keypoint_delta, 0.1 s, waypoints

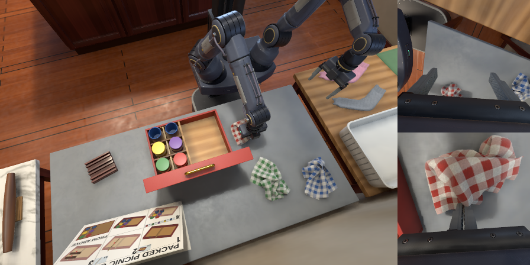R 224 887 344, 7 100 3, 95 -8 30, 3. L 517 740 514, -20 98 -7, 53 5 -84, 100. Base. Camera 1730, -2 93 38, 100 2 0

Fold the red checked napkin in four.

R498497499506499502498500499 L501500500500500500498499500 B500500501
